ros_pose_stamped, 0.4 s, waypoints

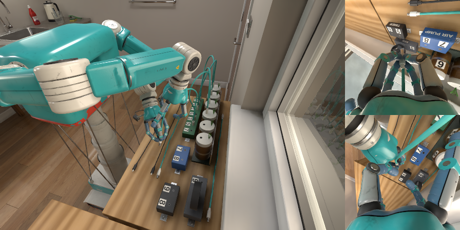R 472 -99 270, -23 -4 -97, 92 -35 -20, 26, tips 0 -20 111, 96 0 109, 0 20 111, -92 0 112. L 438 -134 170, 44 -56 -70, -45 54 -71, 7, tips 0 10 122, 11 0 122, 0 -11 123, -10 0 122. Base. Camera 628 -539 672, -24 72 -66, 96 29 -4
right_pose: {position: {x: 0.4725, y: -0.0987, z: 0.2699}, orientation: {x: -0.814, y: -0.569, z: 0.108, w: 0.048}}
right_gripper: {position: 0.0260}
right_thumb: {thumb_x: 0.0000, thumb_y: -0.0199, thumb_z: 0.1112}
right_index: {index_x: 0.0959, index_y: 0.0000, index_z: 0.1088}
right_middle: {middle_x: 0.0000, middle_y: 0.0196, middle_z: 0.1110}
right_ring: {ring_x: -0.0924, ring_y: 0.0000, ring_z: 0.1118}
left_pose: {position: {x: 0.4380, y: -0.1341, z: 0.1697}, orientation: {x: -0.310, y: 0.869, z: -0.365, w: 0.124}}
left_gripper: {position: 0.0072}
left_thumb: {thumb_x: 0.0000, thumb_y: 0.0099, thumb_z: 0.1218}
left_index: {index_x: 0.0110, index_y: 0.0000, index_z: 0.1223}
left_middle: {middle_x: 0.0000, middle_y: -0.0107, middle_z: 0.1226}
left_ring: {ring_x: -0.0103, ring_y: 0.0000, ring_z: 0.1222}
base: {forward: 0.0000, left: 0.0000, turn_left: 0.000}

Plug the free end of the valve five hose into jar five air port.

right_pose: {position: {x: 0.4656, y: -0.1652, z: 0.2798}, orientation: {x: -0.797, y: -0.595, z: 0.093, w: 0.040}}
right_gripper: {position: 0.0262}
right_thumb: {thumb_x: 0.0000, thumb_y: -0.0202, thumb_z: 0.1107}
right_index: {index_x: 0.0961, index_y: 0.0000, index_z: 0.1084}
right_middle: {middle_x: 0.0000, middle_y: 0.0197, middle_z: 0.1109}
right_ring: {ring_x: -0.0958, ring_y: 0.0000, ring_z: 0.1081}
left_pose: {position: {x: 0.4562, y: -0.0427, z: 0.1796}, orientation: {x: -0.344, y: 0.898, z: -0.230, w: 0.150}}
left_gripper: {position: 0.0000}
left_thumb: {thumb_x: 0.0000, thumb_y: -0.0093, thumb_z: 0.1081}
left_index: {index_x: -0.0174, index_y: 0.0000, index_z: 0.1005}
left_middle: {middle_x: 0.0010, middle_y: 0.0193, middle_z: 0.0996}
left_ring: {ring_x: 0.0175, ring_y: 0.0000, ring_z: 0.1013}
base: {forward: 0.0001, left: 0.0000, turn_left: 0.000}
